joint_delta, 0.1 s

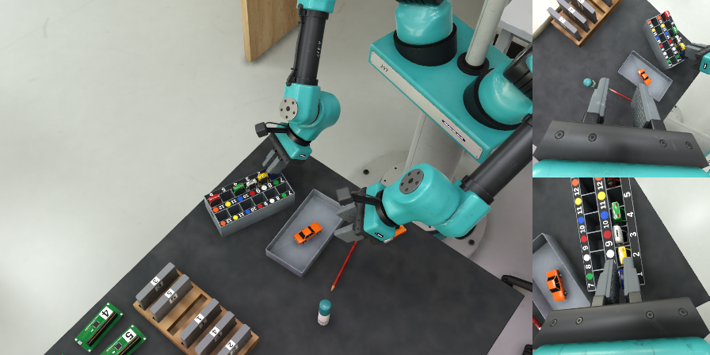R joints -22 48 96 94 -34 98, 663 -9 100, 62 -9 -78, -14 -99 0, 10. L joints 14 26 95 -153 -37 -82, 702 296 299, 47 -45 -76, -69 -72 0, 33. Camera 1122 681 1332, -29 -46 -84, -82 57 -3

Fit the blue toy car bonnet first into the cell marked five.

R496469495556494437490
